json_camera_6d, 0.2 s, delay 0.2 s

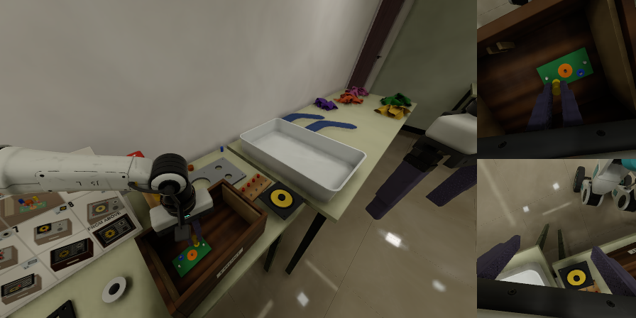R 309 81 289, 0 77 64, -98 12 -15, 128. L -126 227 456, -1 77 64, -87 31 -38, 14. Base. Camera 1304, 0 -77 -63
{"right": {"position": [0.309, 0.081, 0.289], "rotation": [0.193, 0.623, -0.758, -0.981, 0.123, -0.149], "gripper": 0.128}, "left": {"position": [-0.126, 0.227, 0.456], "rotation": [0.495, 0.555, -0.669, -0.869, 0.311, -0.385], "gripper": 0.014}, "base": [0.000, 0.000, 0.000]}

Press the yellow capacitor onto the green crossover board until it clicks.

{"right": {"position": [0.309, 0.081, 0.289], "rotation": [0.193, 0.623, -0.758, -0.981, 0.123, -0.149], "gripper": 0.128}, "left": {"position": [-0.127, 0.235, 0.463], "rotation": [0.503, 0.543, -0.673, -0.865, 0.319, -0.389], "gripper": 0.000}, "base": [0.000, 0.000, 0.000]}
